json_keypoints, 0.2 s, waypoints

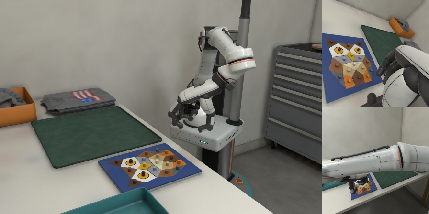R 586 262 124, 2 -5 -100, 36 -93 5, 30, tips 23 30 157, 23 102 159, 8 62 105, -14 57 94, -30 55 85. Base. Camera 1448 772 575, -75 -56 -35, -60 80 1
{"arm": {"points": [584.0, 267.2, 243.4, 577.3, 285.2, 122.3, 595.6, 238.4, 124.8], "thumb": [22.7, 30.3, 157.5], "index": [22.7, 102.4, 159.0], "middle": [8.3, 61.5, 104.9], "ring": [-13.8, 56.9, 93.5], "little": [-30.4, 55.2, 84.6]}, "base": [0.0, 0.0, 0.000]}

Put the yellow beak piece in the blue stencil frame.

{"done": true}
